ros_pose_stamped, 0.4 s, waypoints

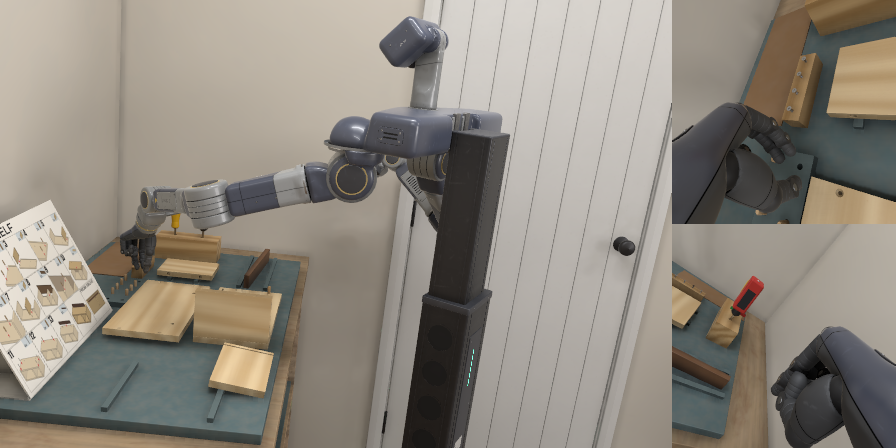R 442 -309 256, 40 14 -91, 85 31 42, 0, tips 21 44 80, 18 48 125, 6 44 75, -10 40 66, -22 39 60. L 685 209 83, -3 1 -100, -95 33 3, 20, tips 15 -29 124, 23 -64 125, 6 -64 125, -10 -40 66, -21 -39 59. Base. Camera -563 1378 678, 48 -84 -25, -85 -52 10
right_pose: {position: {x: 0.4422, y: -0.3087, z: 0.2558}, orientation: {x: 0.560, y: 0.800, z: 0.175, w: 0.125}}
right_gripper: {position: 0.0000}
right_thumb: {thumb_x: 0.0211, thumb_y: 0.0443, thumb_z: 0.0802}
right_index: {index_x: 0.0176, index_y: 0.0476, index_z: 0.1245}
right_middle: {middle_x: 0.0063, middle_y: 0.0437, middle_z: 0.0745}
right_ring: {ring_x: -0.0102, ring_y: 0.0398, ring_z: 0.0664}
right_little: {little_x: -0.0224, little_y: 0.0389, little_z: 0.0598}
left_pose: {position: {x: 0.6852, y: 0.2085, z: 0.0834}, orientation: {x: 0.581, y: -0.814, z: -0.011, w: 0.011}}
left_gripper: {position: 0.0200}
left_thumb: {thumb_x: 0.0148, thumb_y: -0.0292, thumb_z: 0.1243}
left_index: {index_x: 0.0232, index_y: -0.0641, index_z: 0.1250}
left_middle: {middle_x: 0.0062, middle_y: -0.0643, middle_z: 0.1250}
left_ring: {ring_x: -0.0095, ring_y: -0.0399, ring_z: 0.0663}
left_little: {little_x: -0.0209, little_y: -0.0390, little_z: 0.0594}
base: {forward: 0.0000, left: 0.0000, turn_left: 0.000}

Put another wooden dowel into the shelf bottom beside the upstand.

right_pose: {position: {x: 0.4423, y: -0.3090, z: 0.2555}, orientation: {x: 0.560, y: 0.800, z: 0.175, w: 0.124}}
right_thumb: {thumb_x: 0.0216, thumb_y: 0.0445, thumb_z: 0.0808}
right_index: {index_x: 0.0169, index_y: 0.0482, index_z: 0.1245}
right_middle: {middle_x: 0.0064, middle_y: 0.0437, middle_z: 0.0744}
right_ring: {ring_x: -0.0101, ring_y: 0.0398, ring_z: 0.0663}
right_little: {little_x: -0.0223, little_y: 0.0382, little_z: 0.0606}
left_pose: {position: {x: 0.7220, y: 0.2302, z: 0.0717}, orientation: {x: 0.604, y: -0.797, z: -0.013, w: 0.008}}
left_gripper: {position: 0.0203}
left_thumb: {thumb_x: 0.0148, thumb_y: -0.0289, thumb_z: 0.1243}
left_index: {index_x: 0.0240, index_y: -0.0645, index_z: 0.1255}
left_middle: {middle_x: 0.0061, middle_y: -0.0648, middle_z: 0.1257}
left_ring: {ring_x: -0.0096, ring_y: -0.0399, ring_z: 0.0663}
left_little: {little_x: -0.0207, little_y: -0.0390, little_z: 0.0594}
base: {forward: 0.0000, left: -0.0001, turn_left: 0.000}
